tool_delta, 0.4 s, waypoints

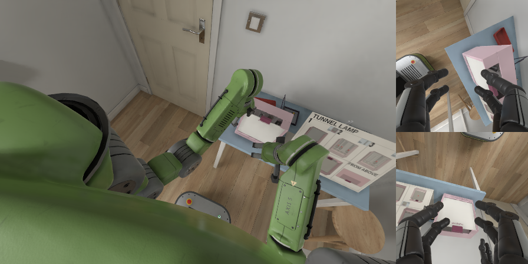R 262 571 213, 8 92 37, -98 1 20, 59, tips 18 -42 147, 18 33 147, -18 33 147, -18 -33 147. L 188 582 390, 18 97 18, 80 -25 55, 61, tips 18 43 147, 18 -34 147, -18 -34 147, -18 34 147. Base. Head 24 62. Camera 880, 0 88 47, 100 0 0

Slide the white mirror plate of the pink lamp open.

R474473500505501422471t500517500i500487500m500487500r500513500 L451599492521499461482t500492499i500508499m500509499r500492499 B500500500
